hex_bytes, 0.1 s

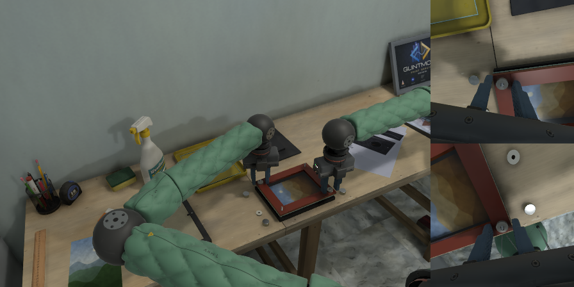R 295 795 785, 0 100 0, 97 0 25, 33. L 81 795 841, 0 100 0, 100 0 3, 33. Camera 844, -5 60 80, 100 9 0

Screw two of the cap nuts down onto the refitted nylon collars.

8038027AA80A8077ABB3E8018007AE80B8047C7B35
